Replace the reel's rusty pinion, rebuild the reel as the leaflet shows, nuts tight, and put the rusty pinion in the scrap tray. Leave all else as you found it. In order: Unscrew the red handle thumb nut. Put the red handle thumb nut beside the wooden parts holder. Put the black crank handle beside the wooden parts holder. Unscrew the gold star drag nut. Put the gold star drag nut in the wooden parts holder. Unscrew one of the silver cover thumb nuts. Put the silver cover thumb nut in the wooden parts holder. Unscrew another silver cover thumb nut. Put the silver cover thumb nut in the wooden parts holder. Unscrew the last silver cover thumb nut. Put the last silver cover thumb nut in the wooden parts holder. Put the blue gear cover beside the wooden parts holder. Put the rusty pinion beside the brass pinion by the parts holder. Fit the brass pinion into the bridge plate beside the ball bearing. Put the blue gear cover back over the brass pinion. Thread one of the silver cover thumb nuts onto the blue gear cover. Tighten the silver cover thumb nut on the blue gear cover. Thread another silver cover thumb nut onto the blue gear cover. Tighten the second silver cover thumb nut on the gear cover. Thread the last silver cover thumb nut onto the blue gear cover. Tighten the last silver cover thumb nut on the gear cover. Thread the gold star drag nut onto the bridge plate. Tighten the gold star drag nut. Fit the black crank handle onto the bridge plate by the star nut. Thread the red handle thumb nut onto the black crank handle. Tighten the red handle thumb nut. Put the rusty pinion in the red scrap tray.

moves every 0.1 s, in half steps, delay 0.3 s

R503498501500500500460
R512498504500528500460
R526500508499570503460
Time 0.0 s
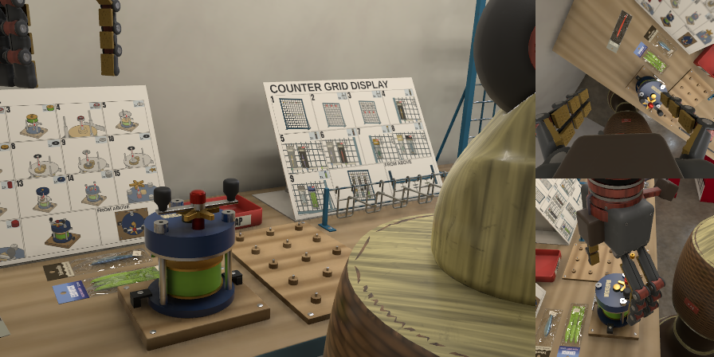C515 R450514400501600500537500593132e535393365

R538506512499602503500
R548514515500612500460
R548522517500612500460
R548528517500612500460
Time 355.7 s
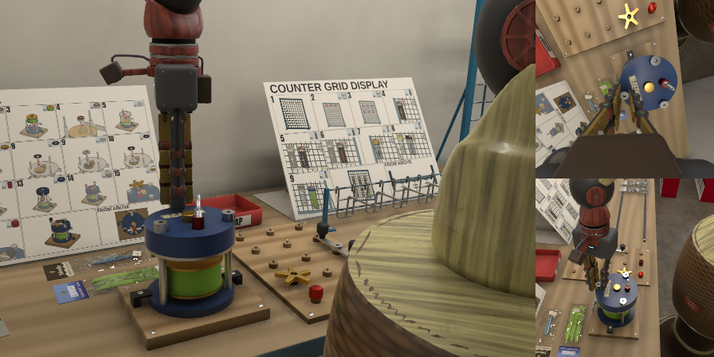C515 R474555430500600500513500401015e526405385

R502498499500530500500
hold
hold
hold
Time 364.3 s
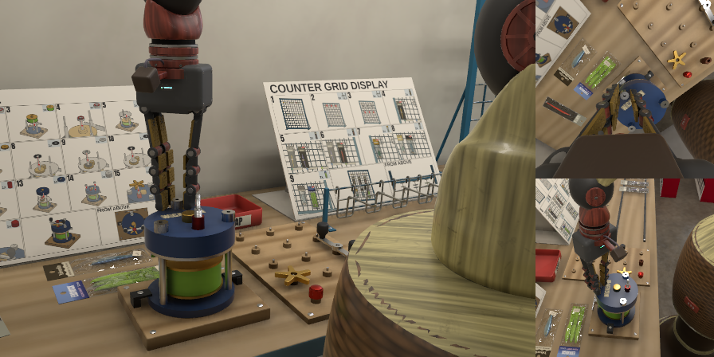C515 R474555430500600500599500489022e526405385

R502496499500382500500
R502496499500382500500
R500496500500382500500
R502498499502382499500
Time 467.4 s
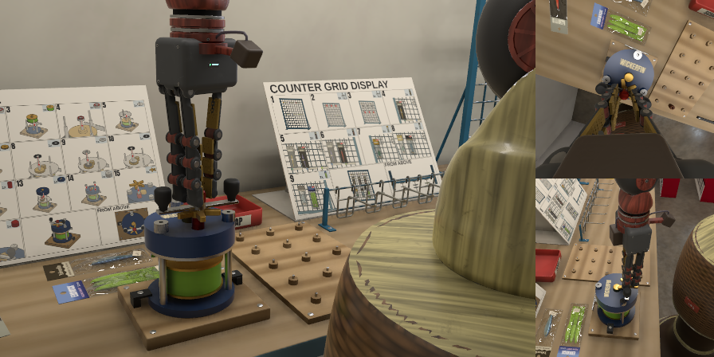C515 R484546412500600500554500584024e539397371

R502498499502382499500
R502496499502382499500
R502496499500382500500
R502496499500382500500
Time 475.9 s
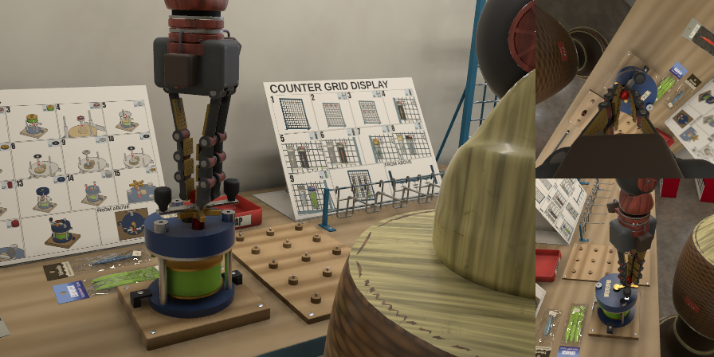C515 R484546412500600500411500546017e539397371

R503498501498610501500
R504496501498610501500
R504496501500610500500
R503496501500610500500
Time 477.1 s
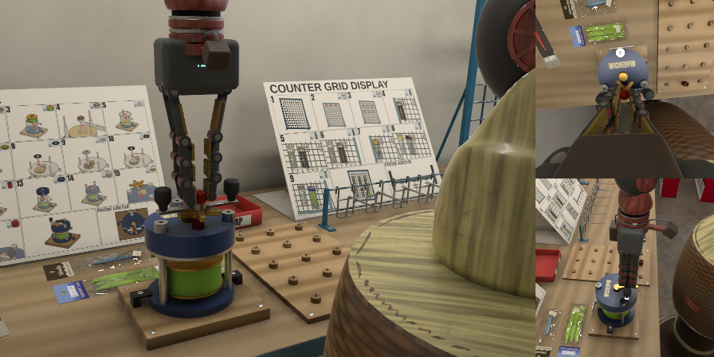C515 R484547412500600500594500534017e539397371

R503496501499610503500
R503496501501610502500
R503496501500610500500
R503496501500602500500
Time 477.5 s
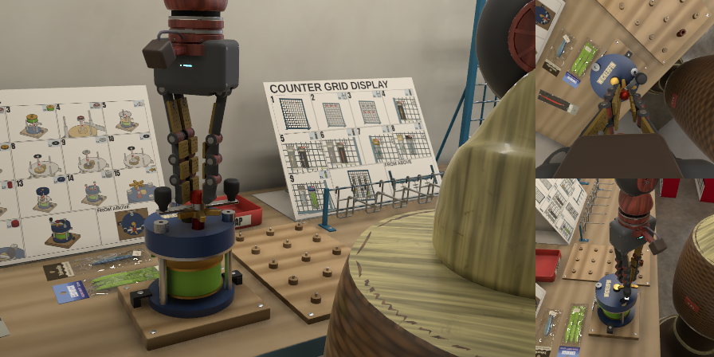C515 R484547412500600500591500458017e539397371

R503496501500568500500
hold
hold
hold
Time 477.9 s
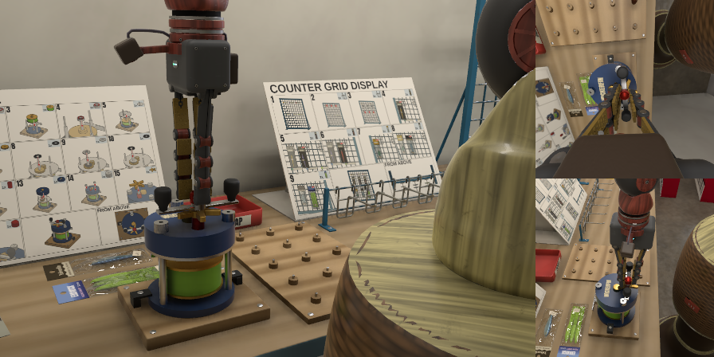C515 R484547412500600500538500407017e539397371

hold
R503496501500538500500
R503496501500570500500
R503498501500558500500
hold
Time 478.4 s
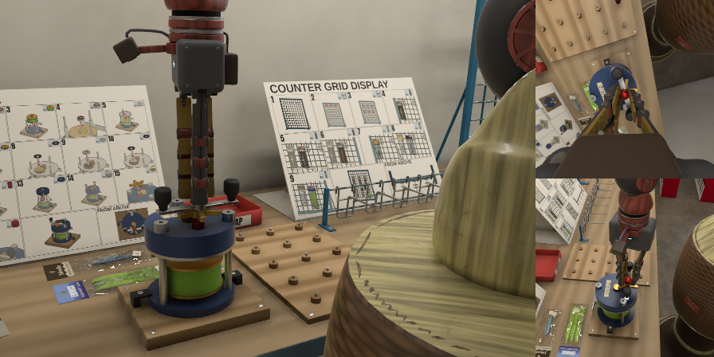C515 R484547412500600500526500403017e539397371

hold
hold
hold
R504498501500538500500
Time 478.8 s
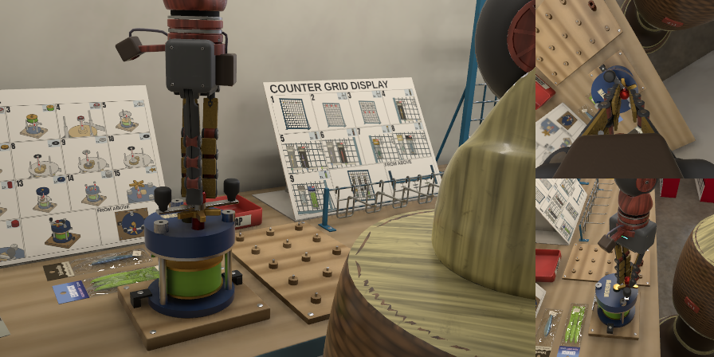C515 R484547412500600500493500400017e539397371

R504498501500570500500
R504498501500558500500
hold
hold
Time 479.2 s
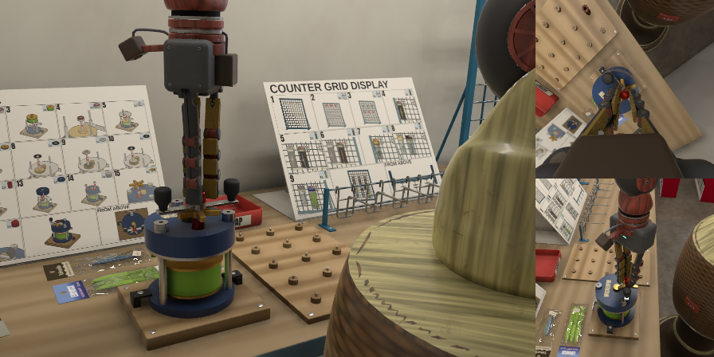C515 R484547412500600500477500403017e539397371

hold
hold
R504496501500500500510
R504496501500500500507
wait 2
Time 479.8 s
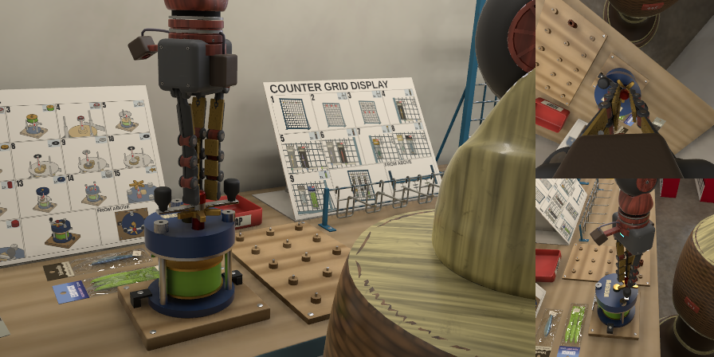C515 R484547412500600500460500408017e539397371

R502498499
hold
hold
hold
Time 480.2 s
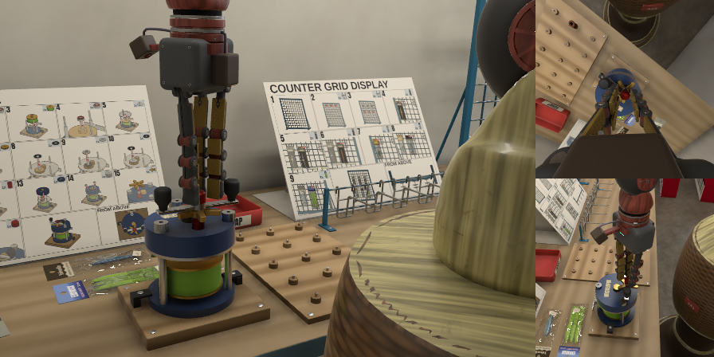C515 R484546412500600500460500408024e539397371

R502478499
R504460501500498500503
R509446501500480500500
R520450503500460500500
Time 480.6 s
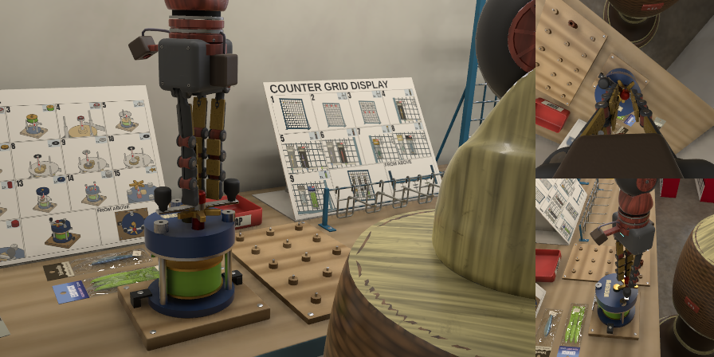C515 R484546412500600500460500408024e539397371

R545460514500436500500
R574480523500420500500
R595498528500412500500
R604516531502410499500
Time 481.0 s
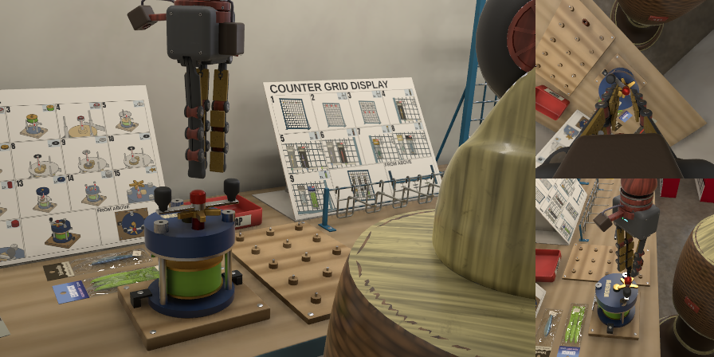C515 R486537413500600500478500402024e545395367

R602538530501410497500
R595558528503412497500
R583574526503412497500
R578584523503410497500
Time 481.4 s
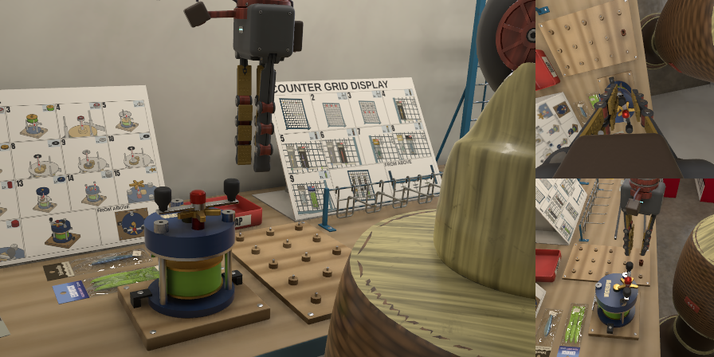C515 R505538418499600500539500408027e553393363

R576586522503410497500
R575586520503410497500
R571586520502410499500
R564584518502410499500e491540588
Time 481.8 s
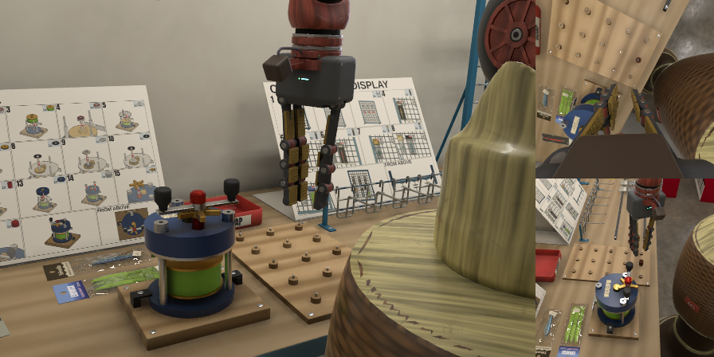C515 R521553424499600499585500448027e551396371

R549572512504412499500e491540577
R532558508503420497500e490534561
R516538503503450497500
R506522498502480499500
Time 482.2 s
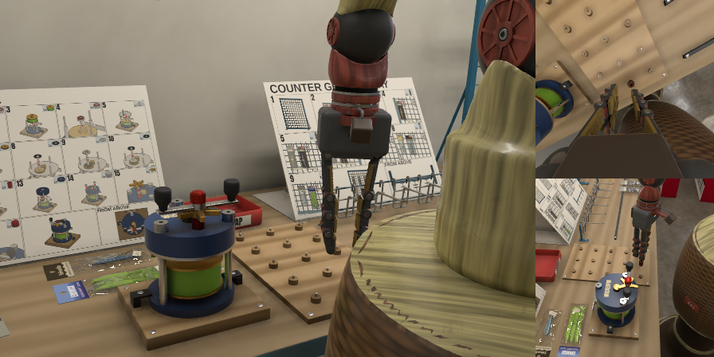C515 R535570428499600499600501509027e549404388

hold
R501500497
hold
hold
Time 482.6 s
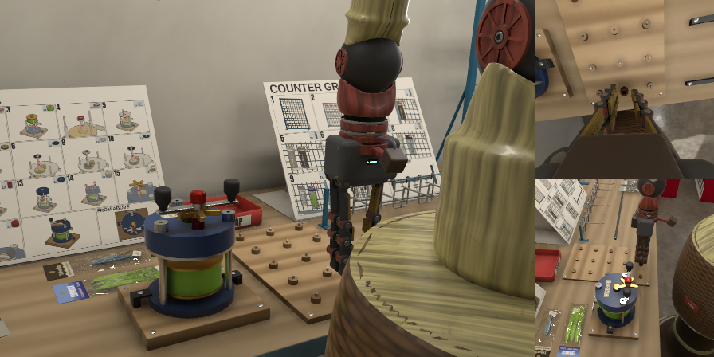C515 R537578428500600499593501538027e548409397

hold
hold
hold
R499498496
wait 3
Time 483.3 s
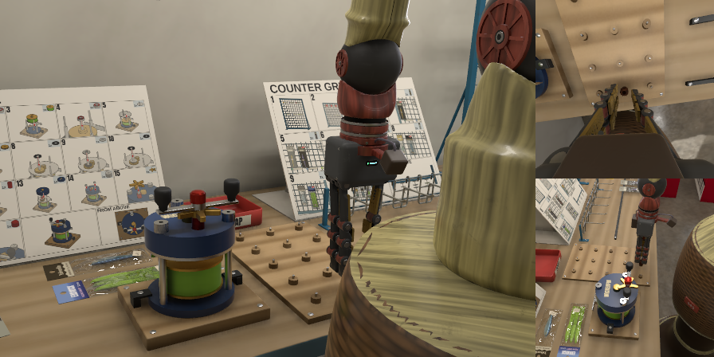C515 R537578428500600500593500538027e548410397

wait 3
R503508497
R503520497
R503524497
R501516497
